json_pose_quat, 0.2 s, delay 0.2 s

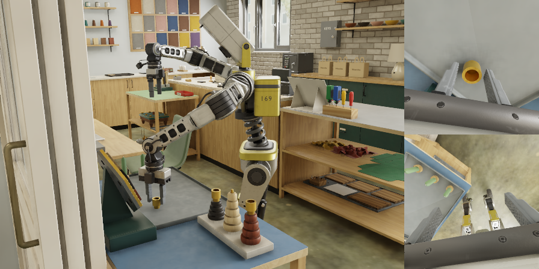R 465 -23 1183, 0 0 -100, 0 -100 0, 110. L 314 499 859, 0 0 -100, -97 26 0, 45. Base. Camera -126 1788 1417, 19 -95 -23, -98 -19 -3
{"right": {"position": [0.465, -0.023, 1.183], "rotation": [0.000, -1.000, 0.000, 0.000], "gripper": 0.110}, "left": {"position": [0.314, 0.499, 0.859], "rotation": [0.002, 0.609, -0.793, 0.000], "gripper": 0.045}, "base": [0.000, 0.000, 0.000]}

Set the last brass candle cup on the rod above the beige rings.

{"left": {"position": [0.314, 0.499, 0.855], "rotation": [0.001, 0.609, -0.793, 0.000], "gripper": 0.023}}
